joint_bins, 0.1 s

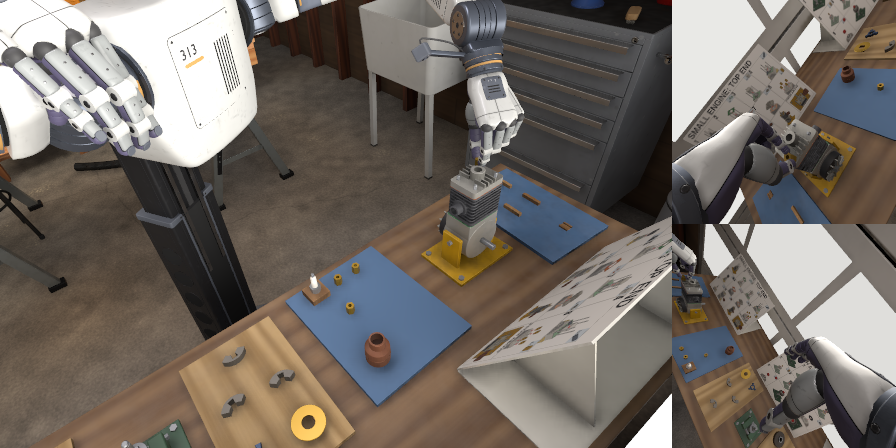R joints 51 117 1 129 -60 86 -145, 292 -344 495, 0 0 -100, 100 0 0, 96, tips 15 -12 123, 21 106 124, 4 106 125, -13 107 122, -28 104 102. L joints 100 42 -106 96 101 -43 -6, 584 105 217, 0 -1 -100, -55 84 0, 3, tips 16 -34 124, 16 -58 125, 7 -45 63, -10 -42 56, -22 -41 51. Torso joints 803. Base. Camera 659 -577 668, -37 65 -67, 91 41 -10

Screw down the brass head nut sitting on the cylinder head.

128 128 128 128 128 128 128 255 128 128 128 128 128 128 128 128 128 128 128 128 128 128 128 128 128 128 128 128 128 128 1 129 130 128 127 125 129 128 128 128 128 128 128 128 128 128 128 128 128 128
